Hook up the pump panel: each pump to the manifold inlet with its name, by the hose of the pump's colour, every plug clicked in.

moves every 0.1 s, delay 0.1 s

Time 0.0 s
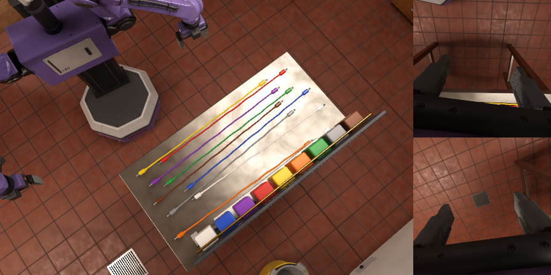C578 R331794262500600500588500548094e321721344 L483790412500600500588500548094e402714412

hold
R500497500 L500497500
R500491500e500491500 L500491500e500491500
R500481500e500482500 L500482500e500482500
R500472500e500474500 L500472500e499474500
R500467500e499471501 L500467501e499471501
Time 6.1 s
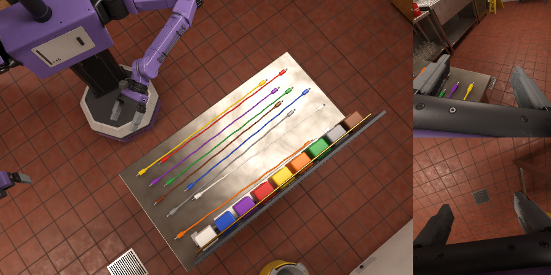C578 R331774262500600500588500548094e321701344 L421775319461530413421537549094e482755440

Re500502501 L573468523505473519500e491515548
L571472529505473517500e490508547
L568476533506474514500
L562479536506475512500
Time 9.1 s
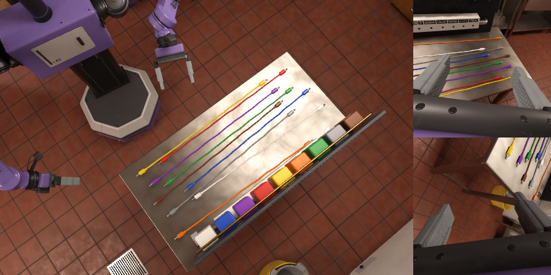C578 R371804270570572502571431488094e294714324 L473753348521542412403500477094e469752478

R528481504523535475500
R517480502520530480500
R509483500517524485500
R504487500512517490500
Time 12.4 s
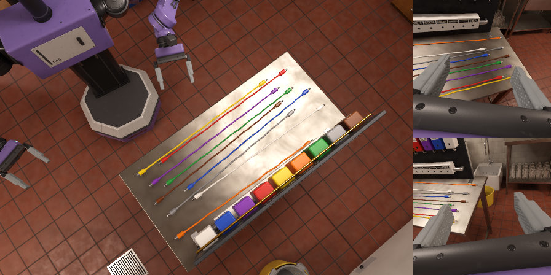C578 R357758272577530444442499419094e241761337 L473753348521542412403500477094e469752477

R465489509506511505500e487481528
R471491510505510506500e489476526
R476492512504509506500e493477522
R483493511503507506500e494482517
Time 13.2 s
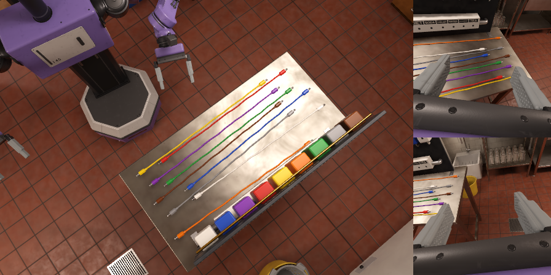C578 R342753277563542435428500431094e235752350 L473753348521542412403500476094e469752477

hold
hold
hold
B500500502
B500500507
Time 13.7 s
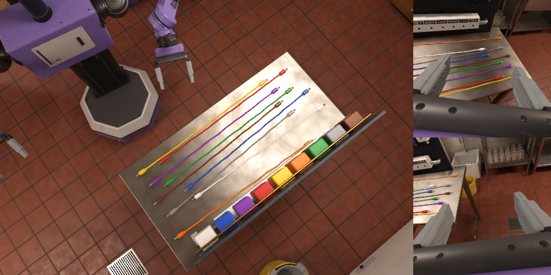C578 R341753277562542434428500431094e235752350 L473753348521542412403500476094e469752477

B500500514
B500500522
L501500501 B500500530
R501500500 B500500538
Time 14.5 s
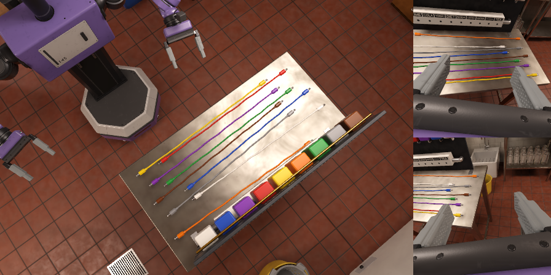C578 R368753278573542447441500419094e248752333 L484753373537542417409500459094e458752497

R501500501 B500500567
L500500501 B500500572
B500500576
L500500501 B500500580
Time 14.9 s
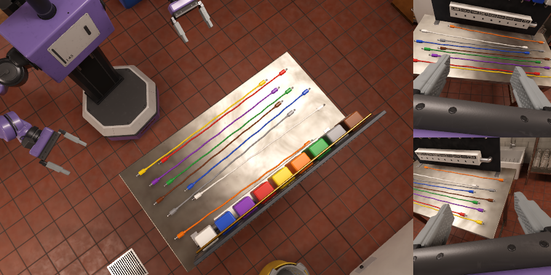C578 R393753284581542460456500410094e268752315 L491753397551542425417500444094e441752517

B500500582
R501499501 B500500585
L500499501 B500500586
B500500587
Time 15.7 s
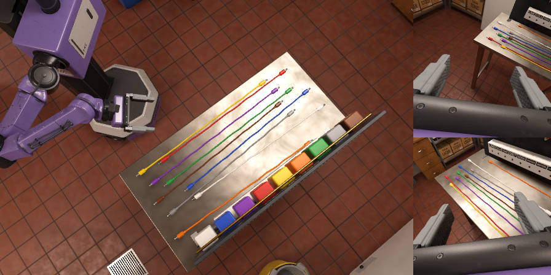C578 R456753326590542507507500400094e328752290 L484753473582542461457500410094e384751550

B500500579
B500500576
B500500572
L500500499 B500500567
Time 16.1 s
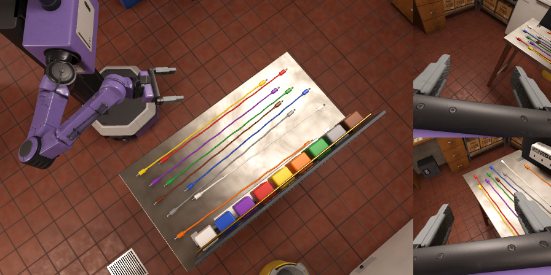C578 R475753353587542527530500405094e360752289 L468753503588542480478500402094e354751555

B500500562
R499500499 B500500556
B500500550
B500500543
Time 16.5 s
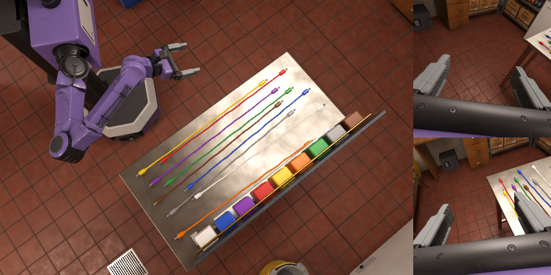C578 R486753377580542542546500411094e384752293 L452753523591542496496500400094e329752554

L500500499 B500500536
R500500499 B500500528
L501500499 B500500521
B500500513
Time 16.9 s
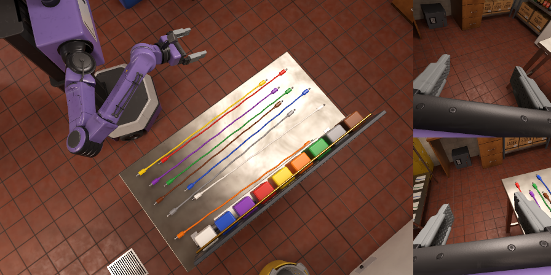C578 R489753391576542550555500416094e398752298 L442753532590542505506500400094e315752551

R500500498 L501500499
B502500497
B507500489
B512500480
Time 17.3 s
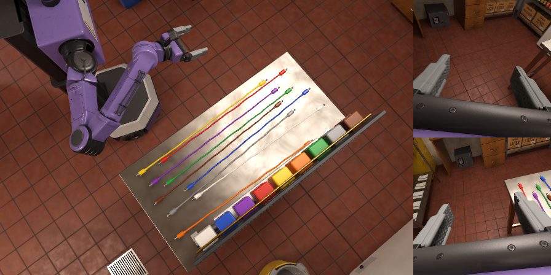C578 R490753392575542551556500417094e400752299 L441753533590542507507500400094e312752550

B517500471
R502501500 L503501500 B523499462
R501500499 L502500499 B528499454
B532499448
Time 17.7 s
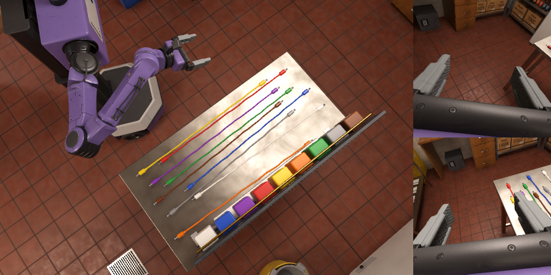C578 R493753383579542545550500413094e397752298 L455753528591542500500500400094e329752555

R501501498 L502500499 B535498442
B539498434
B543497429
L502500498 B546497426
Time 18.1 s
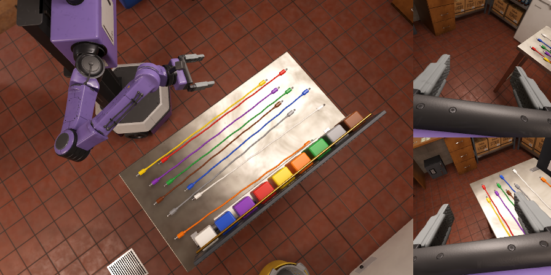C578 R499753360586542529532500405094e389751295 L490753509589542482480500402094e367752560

B548496422
B550496420
B551496418
B552496417
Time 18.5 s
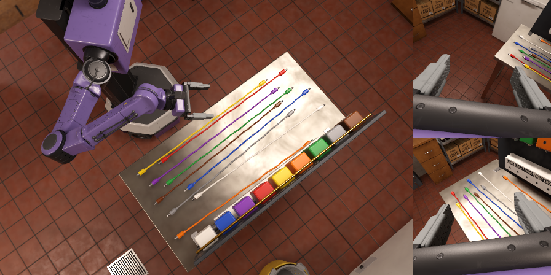C578 R501753330590542508509500400094e378751293 L527753478582542462458500409094e418752556

R499500499 B552496416
B551496416
B550496418
B549496420
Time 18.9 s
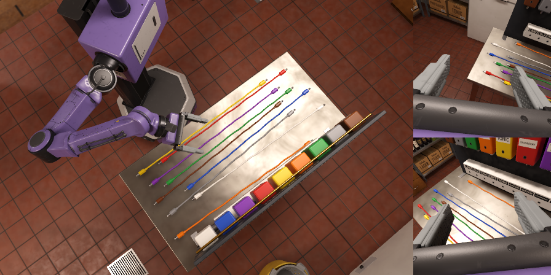C578 R496753304590542488487500401094e367751294 L554753442572542445439500421094e470752540

B547496425
B544496429
B541497435
B537497441
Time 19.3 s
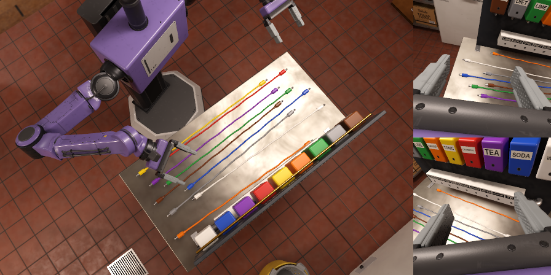C578 R483753274584542466462500407094e357751298 L574753393556542429421500439094e514752513

B533498447
R500499501 L499499502 B529498453
B525498461
B520498468
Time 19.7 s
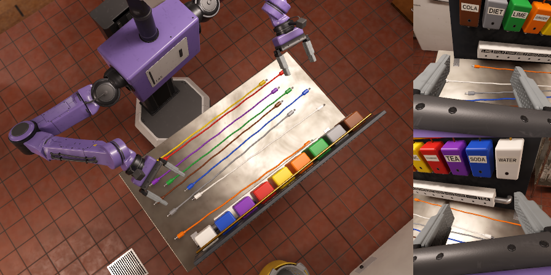C578 R472753259578542453448500414094e350751302 L580753362544542421413500451094e540752488

L499500502 B515499478
B509499486
R500499502 L499499503 B504499493
hold
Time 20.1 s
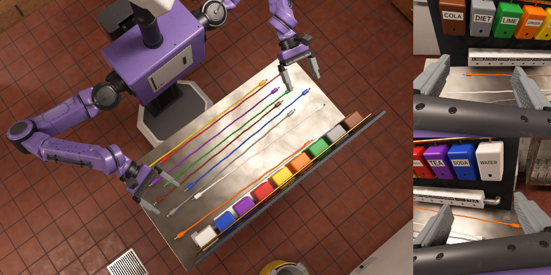C578 R468753253575542449444500417094e348752303 L582753350540542419410500456094e550752476

hold
hold
hold
hold
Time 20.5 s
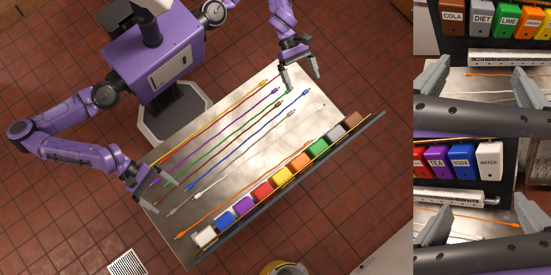C578 R468753253575542449444500417094e348752303 L581753350539542418410500457094e551752476

hold
L500500501
hold
hold
R501504496501504500460 B500500500
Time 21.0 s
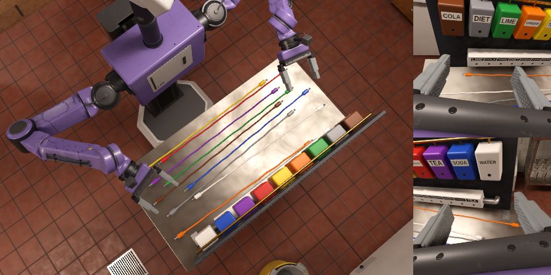C578 R467753253575542449443500418094e348752303 L581753350539542418410500457094e551752476

R502510491501509500460e508511486
R503518484502515501460e515517476
R504524479503520501481e522521469
R504528477503524501500
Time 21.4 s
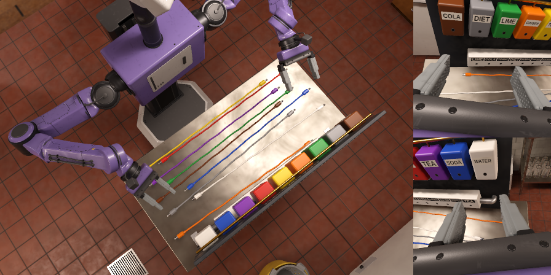C578 R468755251571543444438500422045e350754300 L581753350539542418410500457094e551752476

R503530478503527501500
R499530482503528501500
R496530487503528501500e530514473 Le500501500
R492531491503528500500
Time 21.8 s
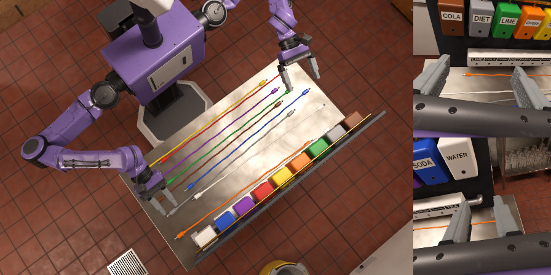C578 R469764244553546429420502440036e358760290 L581753350539542418410500457094e551752476

R490530494503528501500
R489531496503527501500
R488531498504527501500
R487532499504527501500
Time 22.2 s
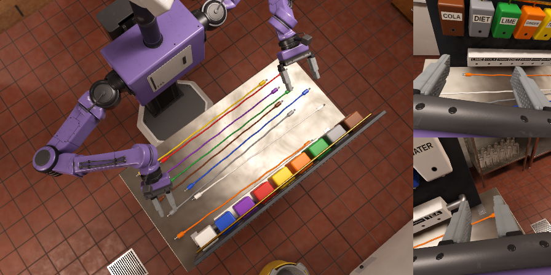C578 R466772242534549420407503463036e367764283 L581753350539542418410500457094e551752476

R486531500504528501500
R486531499504528501500
R488531498504527501500
R490531496504527501500
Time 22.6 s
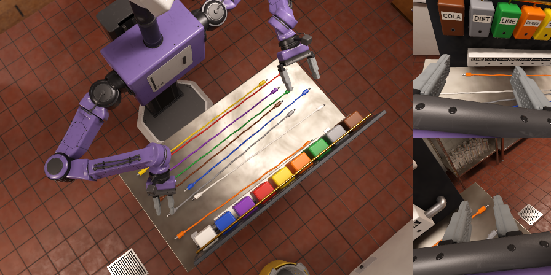C578 R462782241509553415400503491036e376766278 L581753350539542418410500457094e551752476

R493532495504527502500
R498534491503526502500
R505538486503524501500
R516543479502522501500
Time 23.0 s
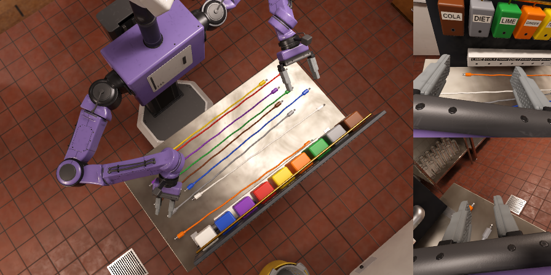C578 R459793239481556420403501523036e386766274 L581753350539542418410500457094e551752476

R525549473501519500500
R532553469500517500500
R535554467500516500500e560535502
R532548471500513500500e553535506
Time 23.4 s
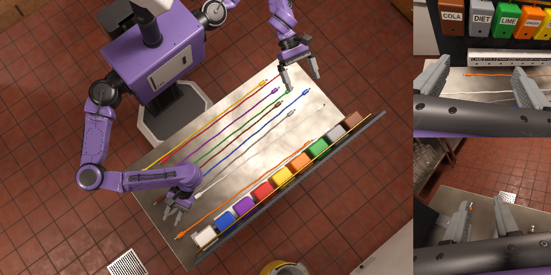C578 R465807232463557427410500545036e402771271 L581753350539542418410500457094e551752476

R526539477500510500500
R516525486500506499500
hold
hold
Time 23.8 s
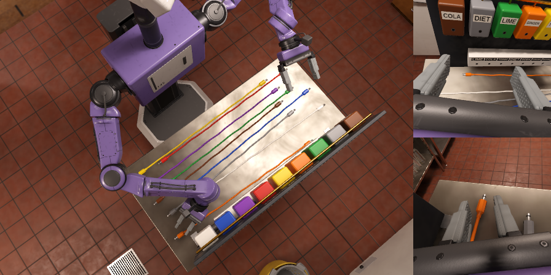C578 R474820224454557432417499556036e417780273 L581753350539542418410500457094e551753475

hold
hold
hold
R496508494
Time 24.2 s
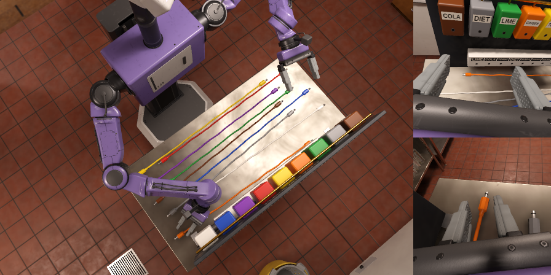C578 R475822223454557432418500557036e418781273 L581753350539542418410500457094e551753475

R492516488
R489523484
R489525485
R493523489
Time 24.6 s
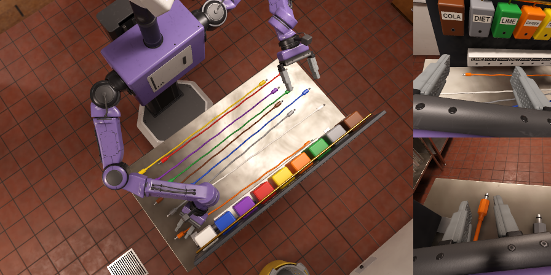C578 R473826220454558433418500557036e417783274 L581753350539542418410500457094e551753475

R496519494
R499512498
hold
hold
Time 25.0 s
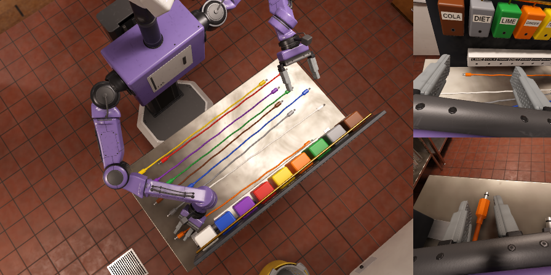C578 R472832218454557432418500557036e416787275 L581753350539542418410500457094e551753475

hold
hold
R500500500500500500464
hold
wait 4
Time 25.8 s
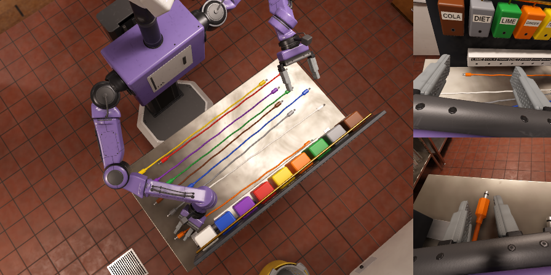C578 R472832218454557432418500557036e416788275 L581753350539542418410500457094e551753475

hold
hold
hold
hold
R497495503 L500503496500498500460
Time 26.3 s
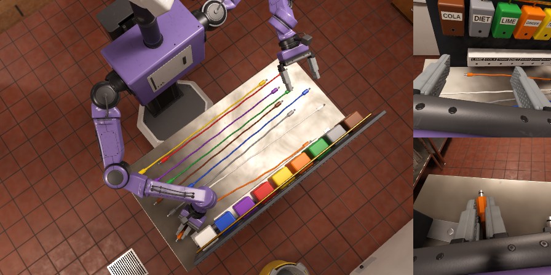C578 R472832218454557432418500557015e416788275 L581753350539542418410500457094e551753475

R495489507 L500507492501495501460
R492479515 L501513485501490501460
R492470524500499500500 L501518479501486502500
R493461535500498500500 L502523475501482502500e539531452
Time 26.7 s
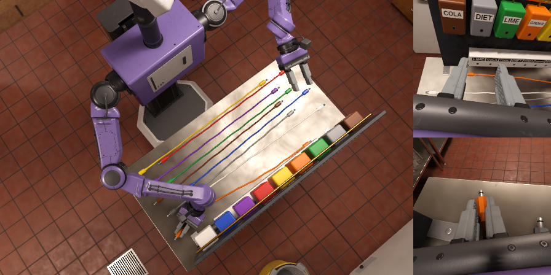C578 R470829219454557432417500556015e414786274 L581755348542543420412500453043e554754473

R496456544500497500500e489475493 L501525473501480503500e539530443
R498453551501497501500e493448491 L498527474501478503500e536524439
R500453555501497500500e499435492 L493527478501478502500e529518441
R499451555501497501500e503424495 L488527483501478502500e522511440
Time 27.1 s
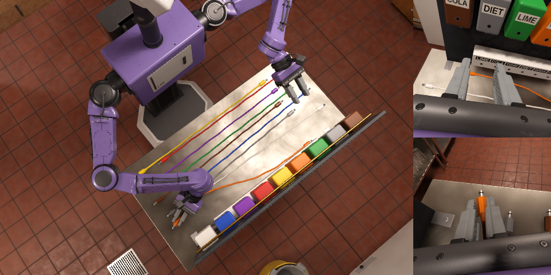C578 R469817231457557431415501553015e409777272 L582763340555546430422498437037e566763457

R498451556501497501500e506426501 L484528488501478502500
R498450557501497501500e509428507 L482528491501478502500
R499450557500497501500e511429512 L482528491502478502500
R499450557500497501500e512432517 L484528490502477503500
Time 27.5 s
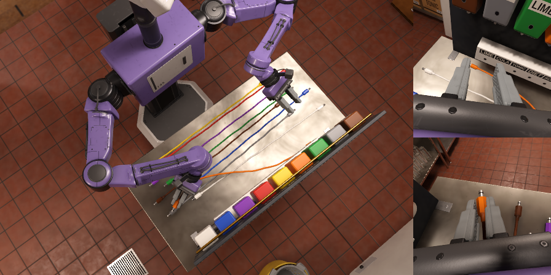C578 R469800251460558429413500549015e411754271 L578772335570549448441497419037e572767440

R500450557500497501500e512435521 L485528487502477503500
R500451557500496500500e511439525 L487529485501478503500
R500450556500496500500e510442529 L487529484501478503500
R498451552500496500500e505445531 L488529483502478503500
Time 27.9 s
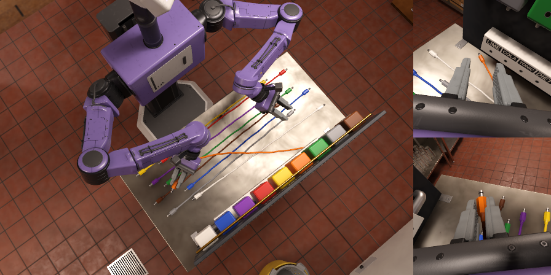C578 R470787266463557427411500546015e414734276 L574780332578552464460497408037e574765422

R496452546500495501500e498449533 L488529483502478503500
R488455531500494501500e483457530 L488528483502478503500e486478446
R481459515500493500500e467466525 L488528483501478503500e483477448
R473464498500492500500e451476520 L488526483501479502500e481479451
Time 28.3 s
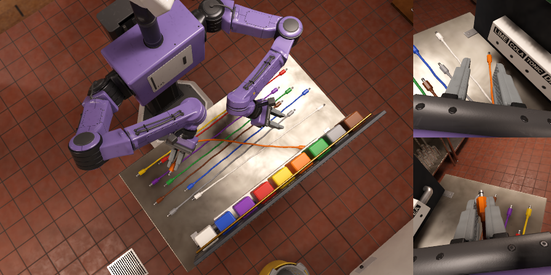C578 R468770281467557425408500540015e414718285 L570791326582555487485498401037e572761404

R470469487500492500500e443487515 L488524484501481502500e480484456
R473476484500493500500e448496510 L490520487501485502500
R479482486500494500500e459502507 L493515491501488502500
R488489491
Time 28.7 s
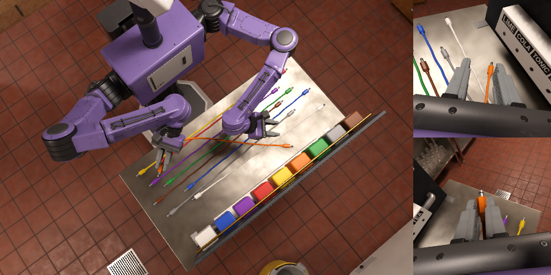C578 R460762278473557423406500533015e399713291 L567797321582556503504499400037e566755390

R494494496 L499505498
hold
L500501500500500500500
R500500500
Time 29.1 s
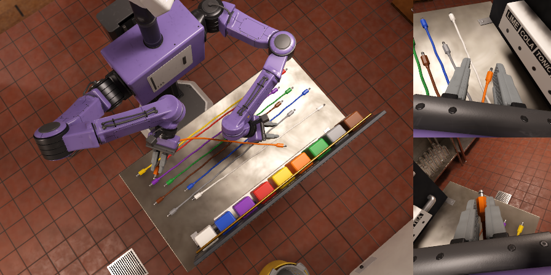C578 R457759276476557422405500530015e392713292 L566800320581558508510500401037e564755386

hold
R501502500 L500501499500500500489
R503509499500499500500 L502508497500502500500e500505499
R507519497500497500500 L505518493500504500500e501510500
R513534495500495500500 L509534488500508500500
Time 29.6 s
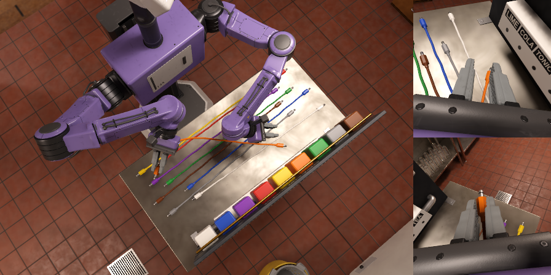C578 R457760276476557422404500529015e393714291 L566801320582557507509500400026e564755386

R518548492501494500500 L512547483500511500500
R522557491501493500500 L513553482500512500500
R523560491501493500500 L512550483500511500500
R519553493500493499500 L508536488500509500500
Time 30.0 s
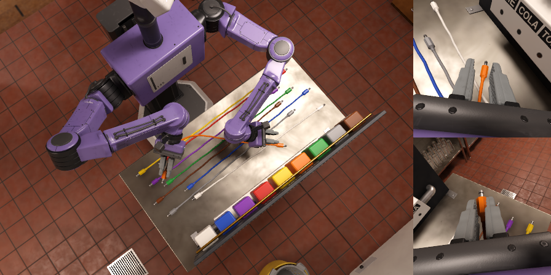C578 R462772274480557420403500525015e399719285 L569812316582557501500500400026e565764387

R514542495500494499500 L505522492
R508527498
hold
R502505500
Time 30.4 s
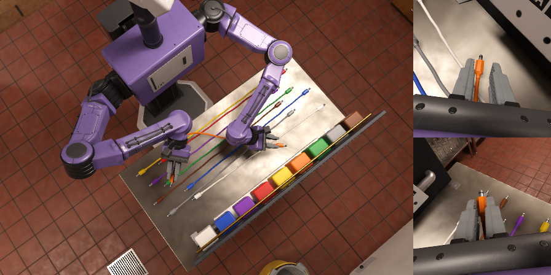C578 R467787272485557419402500518015e405726280 L571821312582557494493500400026e565772388

hold
hold
hold
hold
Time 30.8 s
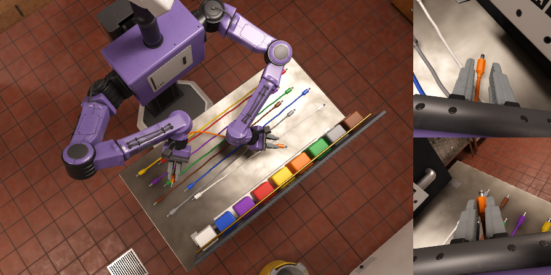C578 R468788272486557419402500518015e406727280 L571822312582557494493500400026e565773388

L508508500500501500500
L516516499500502500500
L521523498
L520525497500502500500
L514522498499502500500
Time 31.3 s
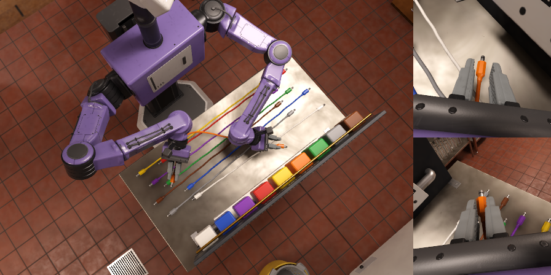C578 R467788272486557419402500518015e406727280 L575825312582557493491500400026e565775390

L507518499
L503512500
hold
hold
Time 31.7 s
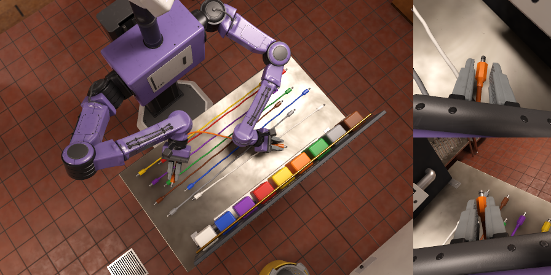C578 R467788272486557419402500518015e406727280 L578831311582557492490500401026e565780391

hold
hold
L500500500500500500474
hold
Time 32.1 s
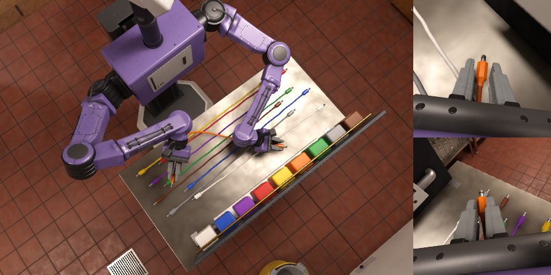C578 R467788272486557419402500518015e406727280 L578832311582557491490500401026e565780391

hold
hold
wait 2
R501501498 L497492504
R502502496 L494483509
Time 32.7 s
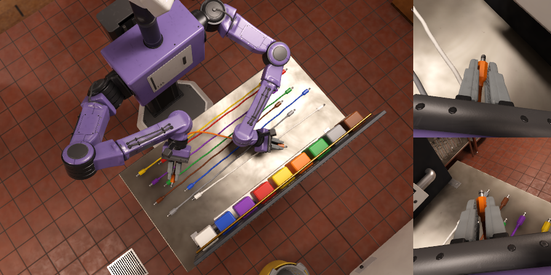C578 R467788272486557419402500518015e406727280 L578832311582557491490500401016e565780391

R503503494 L493468519
R504504492500499500500 L495457530
R504504491 L499449541e518469534
R505504490500498500500 L503446548501500500500e519467544
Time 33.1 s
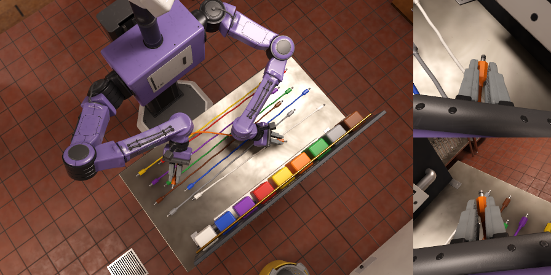C578 R468789270486557419402500517015e406728279 L577823317581557491489499401015e568775395

R505504490 L506445553
R505505490500498500500 L507445554
R506505490500498500500 L507444554501500500500
R509505491500497500500 L505445549500501500500
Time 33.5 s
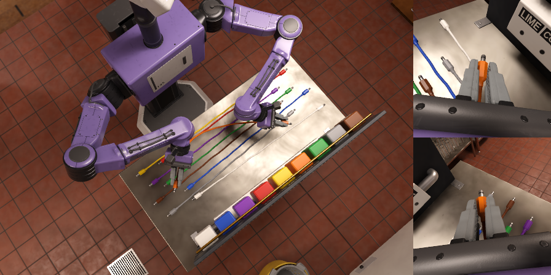C578 R470790267487557419401500516015e406729278 L578808331581557490489500401015e573765409

R521503498500492500500 L501449533500506500500
R535501505500487500500 L496454512500512500500
R549499514500481500500 L491459489500518500500
R560498519500477500500 L487462472500523500500
